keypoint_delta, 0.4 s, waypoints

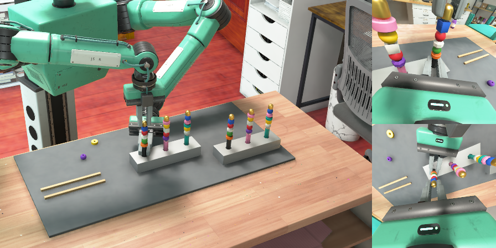R -87 866 1341, 0 100 1, 96 0 29, 15. L -88 973 1343, -3 29 -96, -100 0 3, 13. Camera 1035, 2 54 84, 100 -4 0

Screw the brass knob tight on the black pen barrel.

R500502500510500528493500473 L501500499512502501487502502
